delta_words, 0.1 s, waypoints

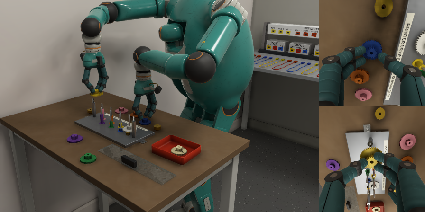R -248 369 1179, 1 100 1, 67 -1 74, 11, tips 0 -16 146, 12 11 147, -12 11 146. L -59 469 1154, 1 100 0, -67 0 -74, 22, tips 0 20 146, 12 -19 146, -12 -19 146. Base. Camera 506, 0 35 94, 100 0 0

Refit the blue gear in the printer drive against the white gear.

R right 0 tipaway 0 close 11t500507498i500494498m500495498 L right 1 down 9 away 1 tipaway 0 close 1t500499500i500500500m500500500 B500500500
